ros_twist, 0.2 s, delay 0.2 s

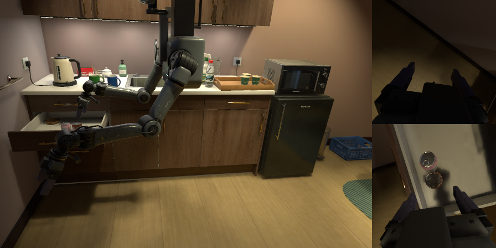R 625 -309 811, 36 -7 -93, -19 -98 0, 94. L 665 463 794, 50 20 -84, 38 -93 0, 94. Base. Camera 318 1375 1431, -24 -89 -39, -97 24 4

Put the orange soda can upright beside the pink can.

finished: true
